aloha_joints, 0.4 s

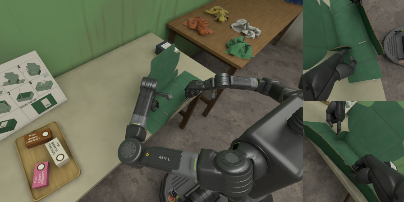R joints 47 44 -60 119 36 -63 35, 449 -96 835, 9 6 -99, 84 53 11, 0, tips 16 42 124, 21 55 126, 2 51 124, -13 47 121, -27 50 109. L joints 60 36 -58 93 64 -95 -8, 464 195 838, -29 41 -86, -50 71 50, 0, tips 38 -83 86, 27 -143 97, 5 -41 64, -10 -38 58, -21 -38 55. Torso joints 271. Base. Camera 62 534 1644, 46 -40 -79, -55 -83 10
[1.049, 0.625, -1.004, 1.618, 1.126, -1.655, -0.145, 0.00, 0.038, -0.083, 0.086, 0.027, -0.143, 0.097, 0.005, -0.041, 0.064, -0.010, -0.038, 0.058, -0.021, -0.038, 0.055, 0.817, 0.764, -1.054, 2.077, 0.622, -1.103, 0.613, 0.00, 0.016, 0.042, 0.124, 0.021, 0.055, 0.126, 0.002, 0.051, 0.124, -0.013, 0.047, 0.121, -0.027, 0.050, 0.109, 0.271, 0.000, 0.000, 0.000]

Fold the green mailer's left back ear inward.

[1.098, 0.457, -1.042, 1.431, 1.077, -1.634, -0.161, 0.00, 0.038, -0.083, 0.086, 0.027, -0.145, 0.096, 0.005, -0.041, 0.064, -0.010, -0.037, 0.059, -0.021, -0.038, 0.055, 0.804, 0.758, -1.066, 2.061, 0.612, -1.095, 0.611, 0.00, 0.022, 0.081, 0.100, 0.019, 0.031, 0.114, 0.005, 0.041, 0.119, -0.012, 0.043, 0.119, -0.028, 0.051, 0.109, 0.271, 0.000, 0.000, 0.000]
